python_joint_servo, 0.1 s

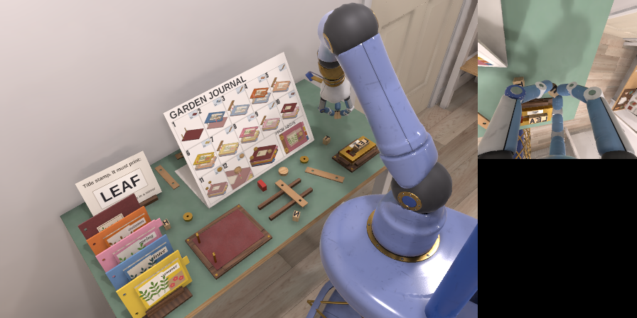R joints 7 34 -41 112 13 31 77, 374 -351 90, -4 -30 -95, -63 -73 26, 13, tips 0 -18 146, 6 4 142, -15 9 146. Torso joints 490. Base. Camera 44 602 908, 43 -55 -72, -83 -55 -8
arm.servo_j([0.130, 0.591, -0.720, 1.959, 0.234, 0.543, 1.346])
arm.gripper.move(0.013)
arm.move_thumb(0.000, -0.018, 0.146)
arm.move_index(0.006, 0.004, 0.142)
arm.move_middle(-0.015, 0.009, 0.146)
torso.move(0.490)
base.move(0.000, 0.000, 0.000)

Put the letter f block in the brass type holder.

arm.servo_j([-0.177, 0.659, -0.964, 2.096, 0.203, 0.527, 1.719])
arm.gripper.move(0.000)
arm.move_thumb(0.001, -0.010, 0.142)
arm.move_middle(-0.010, -0.001, 0.142)
